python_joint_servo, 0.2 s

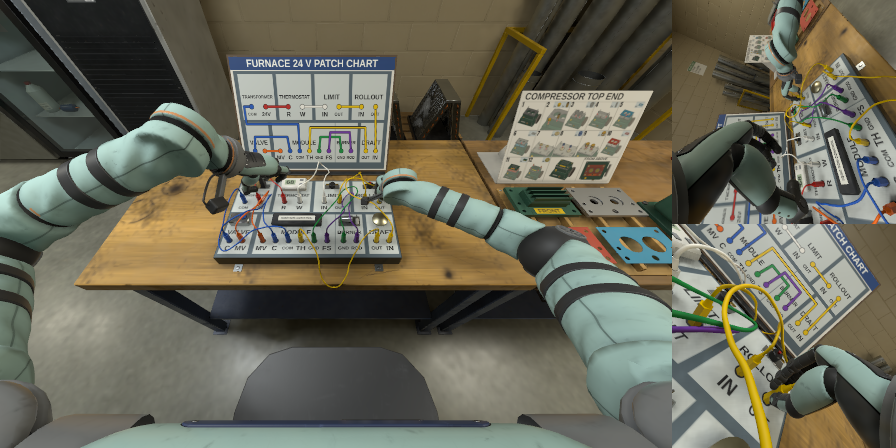R joints 57 38 -59 86 44 -75 86, 603 -138 67, 15 -3 -99, 99 0 15, 3, tips 11 32 104, 20 44 104, 5 51 105. L joints 58 61 -40 125 87 -88 33, 466 150 246, 29 19 -94, -55 84 0, 25, tips 13 -14 90, 13 -65 91, 5 -36 62. Torso joints 288. Base. Head 0 49. Camera 110 1 588, 60 0 -80, 0 -100 0
right.servo_j([0.995, 0.667, -1.038, 1.504, 0.761, -1.312, 1.500])
right.gripper.move(0.003)
right.move_thumb(0.011, 0.032, 0.104)
right.move_index(0.020, 0.044, 0.104)
right.move_middle(0.005, 0.051, 0.105)
left.servo_j([1.020, 1.068, -0.698, 2.188, 1.512, -1.530, 0.583])
left.gripper.move(0.025)
left.move_thumb(0.013, -0.014, 0.090)
left.move_index(0.013, -0.065, 0.091)
left.move_middle(0.005, -0.036, 0.062)
torso.move(0.288)
base.move(0.000, 0.000, 0.000)
head.move(0.000, 0.851)

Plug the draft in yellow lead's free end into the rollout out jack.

right.servo_j([0.992, 0.666, -1.040, 1.496, 0.757, -1.305, 1.498])
right.gripper.move(0.005)
right.move_thumb(0.011, 0.031, 0.103)
right.move_index(0.020, 0.045, 0.104)
right.move_middle(0.005, 0.052, 0.105)
left.servo_j([1.022, 1.068, -0.698, 2.188, 1.512, -1.531, 0.584])
left.gripper.move(0.024)
head.move(0.001, 0.849)
